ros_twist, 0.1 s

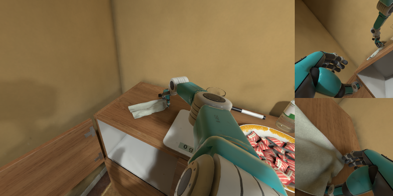R 280 -581 815, 4 -4 -100, 69 -72 6, 52, tips 10 0 82, 14 62 83, 3 62 83, -8 62 80, -18 60 72. L 290 -9 860, 8 -82 -56, -27 52 -81, 34, tips 10 -9 82, 14 -53 83, 2 -53 83, -8 -54 80, -18 -55 72. Head -60 33. Camera 98 -79 1179, 42 -72 -55, -87 -50 0

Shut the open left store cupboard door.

right_twist: {linear: {x: -0.010, y: -0.001, z: 0.048}, angular: {x: -0.09, y: -0.09, z: 0.13}}
right_gripper: {position: 0.052}
right_thumb: {thumb_x: 0.000, thumb_y: 0.000, thumb_z: 0.000}
right_index: {index_x: 0.000, index_y: 0.000, index_z: 0.000}
right_middle: {middle_x: 0.000, middle_y: 0.000, middle_z: 0.000}
right_ring: {ring_x: 0.000, ring_y: -0.011, ring_z: 0.000}
right_little: {little_x: 0.000, little_y: 0.000, little_z: 0.000}
left_twist: {linear: {x: 0.000, y: 0.000, z: 0.000}, angular: {x: 0.00, y: 0.00, z: 0.00}}
left_gripper: {position: 0.035}
left_thumb: {thumb_x: 0.000, thumb_y: 0.000, thumb_z: 0.000}
left_index: {index_x: 0.000, index_y: 0.000, index_z: 0.000}
left_middle: {middle_x: 0.000, middle_y: 0.000, middle_z: 0.000}
left_ring: {ring_x: 0.000, ring_y: 0.000, ring_z: 0.000}
left_little: {little_x: 0.000, little_y: 0.000, little_z: 0.000}
head: {pan: 0.00, tilt: 0.00}
